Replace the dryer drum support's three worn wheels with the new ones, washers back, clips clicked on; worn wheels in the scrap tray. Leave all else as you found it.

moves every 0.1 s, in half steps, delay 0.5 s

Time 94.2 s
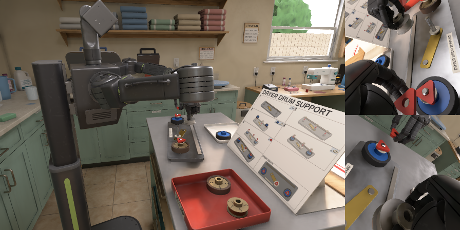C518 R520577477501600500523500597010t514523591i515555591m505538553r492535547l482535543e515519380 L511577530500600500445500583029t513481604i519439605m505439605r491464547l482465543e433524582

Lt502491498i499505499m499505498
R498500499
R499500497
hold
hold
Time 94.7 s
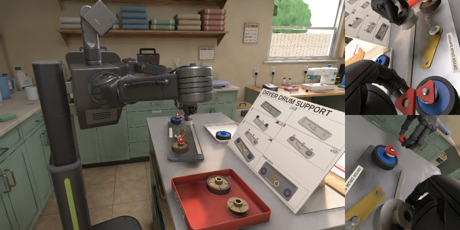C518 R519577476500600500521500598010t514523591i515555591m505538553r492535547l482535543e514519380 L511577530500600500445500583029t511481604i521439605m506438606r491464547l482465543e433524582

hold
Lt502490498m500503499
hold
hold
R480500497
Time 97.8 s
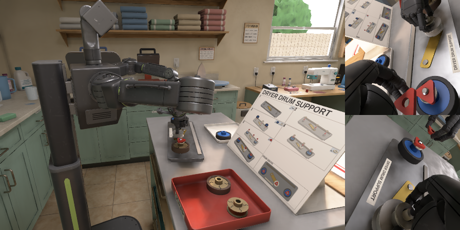C518 R508592474500600500521500598015t514520591i515558591m505538552r492535547l482535543e515527380 L511578530500600500445500583029t513481604i520439605m505439605r491464547l482465543e433524582

R497454501t500498500i500502500l500500501 L499498497
R503426503500502500500m500502506r500500502l500500502 L502498484
R514412509500506500500m500501501 L509496465500502500500t500490498
R549424523500514500500m500500497 L520494437
R588446534500522500500m500499495r499500501l500500501e512466530 L529492413500504500500
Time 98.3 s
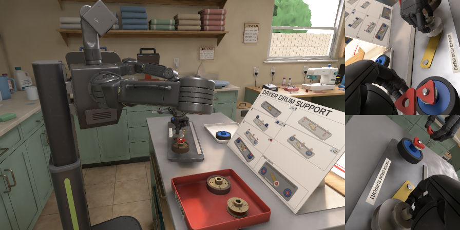C518 R508592473500600500521500598023t513515591i514564591m505536560r492534552l482533547e515527380 L511578530500600500445500583029t514481604i520439605m505439606r491464547l482465543e433524582

R616464516500528500500 L534492393500504500500e579484451
R622474482500532500500 L539492382498504499500e582480443
R595482431501532498500 L537492381498504499500
R560488394501532498500 L533490386498504499500
R525494390501526498500 L527490407501504498500
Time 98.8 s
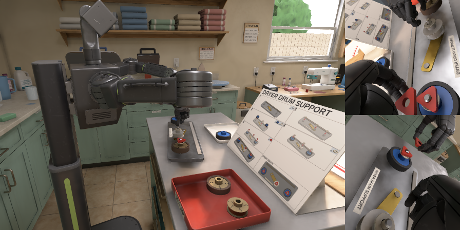C518 R512580475500600500525500597026t513513591i514566591m505537565r492534555l482533549e515520380 L513577525500600500445500584029t514481604i520439605m505440606r491464547l482465543e439523579

R505496408500520500500 L518492430
R498498444500512500500 L511496459t499490498
R495500473
hold
L498500499498500499500
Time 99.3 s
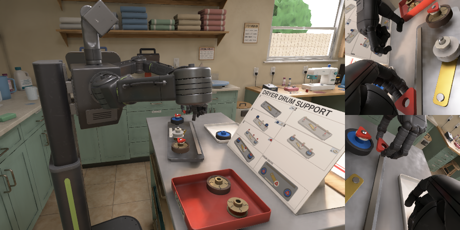C518 R531576468500600500544500590026t513513591i514566591m505536562r491534555l482533550e509521371 L520576504499600500448500585029t514481604i520439605m505439606r491464547l482465543e453520568

hold
hold
B499500499
R497498501 L497498503 B496503489
B490508473
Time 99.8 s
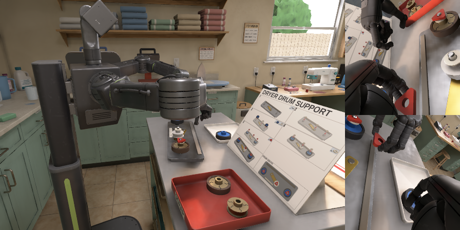C518 R531576458500600501550500587026t513513591i514566591m505536562r491534555l482533550e504524365 L523575497500600500448500586029t512481604i520439605m505439606r491464547l482465543e456520565

B484514454
Lt502490498m500504498 B479518442
L492496500 B477519436
B478518440
B482515451
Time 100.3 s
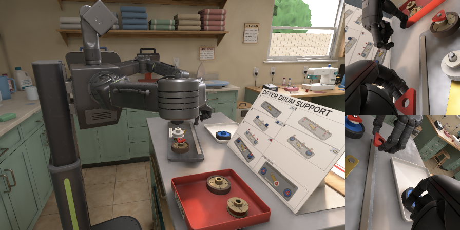C518 R530576456500600500551500586026t513513591i514566591m505536562r491534555l482533550e499524362 L523576495500600499450500587029t512481604i520439605m505439606r491464547l482465543e458520564

B489510468
hold
hold
hold
hold
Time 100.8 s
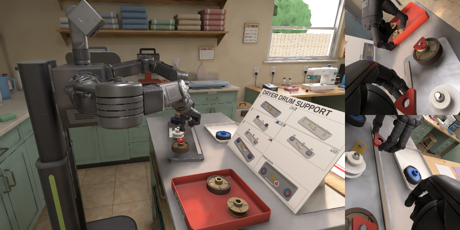C518 R513575436500600501568499574026t513513591i514566591m505536562r491534555l482533550e464524350 L513575475500600500468500595029t513481604i520439605m505439605r491464547l482465543e465520556

hold
hold
hold
hold
hold
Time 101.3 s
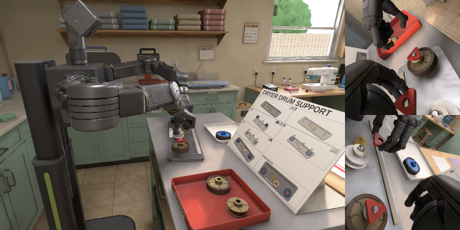C518 R512576433500600500570500571026t513513591i514566591m505536562r491534555l482533550e461524349 L513576472500600500472500596029t513481604i520439605m505439605r491464547l482465543e466520555

hold
hold
R509498487500506500500 L496508502
R523498472500514500500 L496516502
R546498446500524500500 L496522500
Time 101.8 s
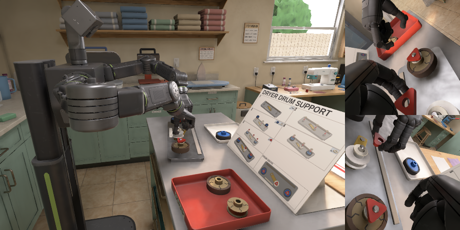C518 R511576432500600500570500571026t513513591i514566591m505536562r491534555l482533550e461524349 L513575472500600500472500596029t513481604i520439605m505439605r491464547l482465543e466520555

R562498426500532500500 L494522499
R573498413498538500500 L494516499
R573498413498538500500
R562498426498534498500
R548498445498526498500 L498500502
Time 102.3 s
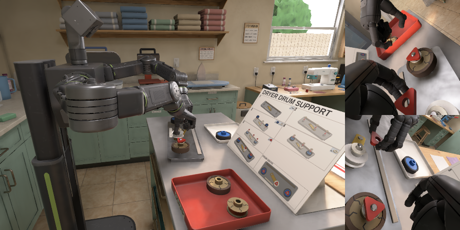C518 R513575430500600501573500569026t513513591i514566591m505536562r491534555l482533550e459524348 L512577472500600500472500596029t513481604i520439605m505439605r491464547l482465543e466521555

R528498465
hold
hold
R500498500500502500500
hold
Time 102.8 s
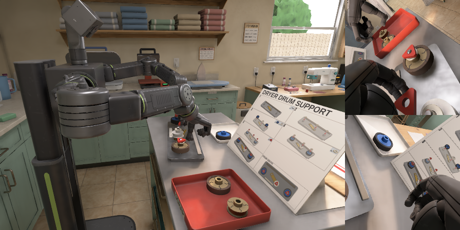C518 R526576415500600500586500550026t513513591i514566591m505536562r491534555l482533550e457526347 L512579471500600500472500596029t513481604i520439605m505439605r491464547l482465543e467522555

hold
hold
hold
hold
R498498504 L498498504
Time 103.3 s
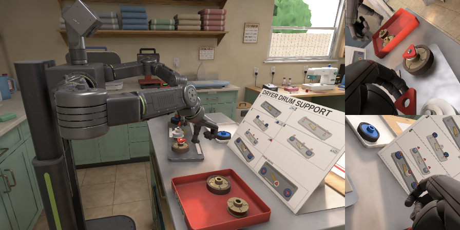C518 R529576412500600500589500546026t513513591i514566591m505536562r491534555l482533550e456526346 L512579471500600500472500596029t513481604i520439605m505439605r491464547l482465543e467522555

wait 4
L487504511t500492499i499505499m501503499
L476510520t500494499i499504499r500500501
L469518523i499503499m500502499l501501501
L473524523t500495499m500502500r500501502l501501502
L480524516500502500500r500501502
L489520509i500502500m500502500r500501502l500501502
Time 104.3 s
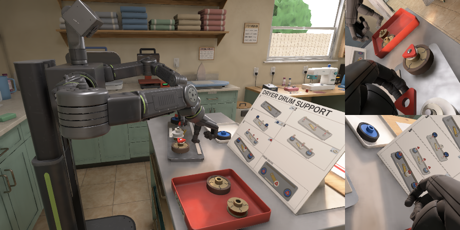C518 R529576412500600500589500546026t513513591i514566591m505536562r491534555l482533550e457526347 L512579472500600500472500596029t513481604i520439605m505439605r491464547l482465543e466522556

L493514505t500496499
L496512502r500500501
Lr500500501l500500501
Lt500497500i500502500m500501500
Lt500499500i500501500m500501500
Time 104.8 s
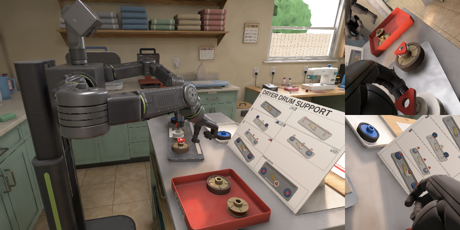C518 R529575412500600500589500546026t513513591i514566591m505536562r491534555l482533550e457526347 L508583475500600499472501596030t513482605i519439605m506439606r491465550l482466545e464524559

Lt500501500i500499500m500499500r500500499l500500499
Lt500502500
Lt500503500i500498500m500498500
Lt500503500i500498500m500498500
Li500498500m500498500
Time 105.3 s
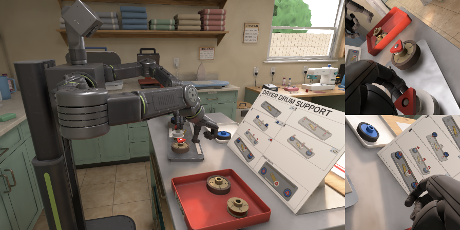C518 R529576412500600500589500546026t513513591i514566591m505536562r491534555l482533550e457526347 L508585475500600500473500596030t512481604i520438605m506438606r492465551l482467546e464525559

hold
L498496502t500501500r500500502l500500501
L498484502t500501500r500501503l500500502
L498474502r500502503l500500503e498482500
L498474502r500501503e498482500
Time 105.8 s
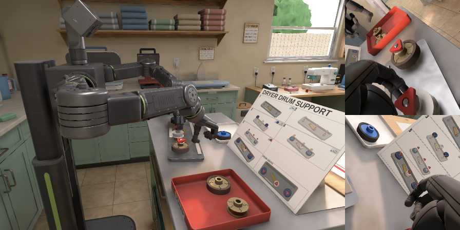C518 R529576412500600500589500546026t513513591i514566591m505536562r491534555l482533550e457526347 L508585475500600500473500596036t512485604i520436605m506436606r492465550l481467545e464525559

Le500490498
Lm499500499r500499502l501500502
hold
hold
Lt500497500i500503500m500503500
